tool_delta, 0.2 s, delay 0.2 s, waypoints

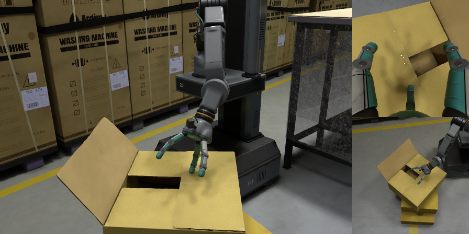R 11 494 880, -42 78 -46, -58 16 80, 142, tips 0 -82 147, 71 41 147, -70 41 147. Camera 1008, -1 36 93, 100 3 0

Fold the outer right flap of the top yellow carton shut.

R531510485500501500500t500500500i500500500m499500500
